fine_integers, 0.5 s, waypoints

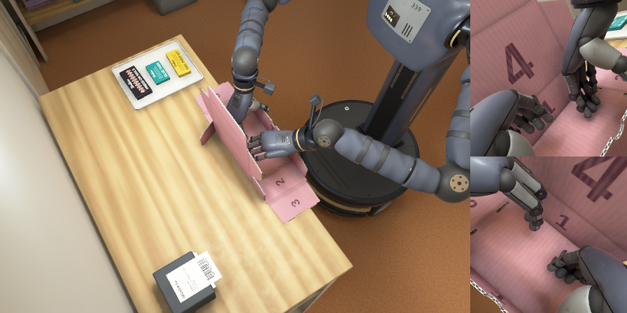R 537 -58 820, -45 15 -88, 88 22 -41, 89, tips 16 -6 124, 21 99 125, 4 97 125, -12 95 122, -28 99 105. L 566 40 839, 10 -28 -95, -85 48 -23, 81, tips 15 12 122, 21 -85 125, 4 -83 125, -12 -85 122, -29 -85 110. Base. Camera 938 506 1891, -24 -41 -88, -86 52 -1
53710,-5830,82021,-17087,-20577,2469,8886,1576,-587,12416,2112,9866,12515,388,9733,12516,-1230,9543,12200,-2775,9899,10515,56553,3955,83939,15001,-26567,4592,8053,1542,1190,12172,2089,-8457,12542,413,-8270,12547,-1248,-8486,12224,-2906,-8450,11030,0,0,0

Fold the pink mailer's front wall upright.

53531,-5889,80536,-16866,-20402,2685,7490,1358,606,12602,2106,9898,12512,383,10346,12518,-1343,10845,12015,-2810,9857,10528,54688,8594,85939,19627,-22656,4313,7369,1495,-334,12391,2086,-9124,12516,414,-9117,12545,-1249,-9228,12125,-2796,-9294,10789,-19,0,6
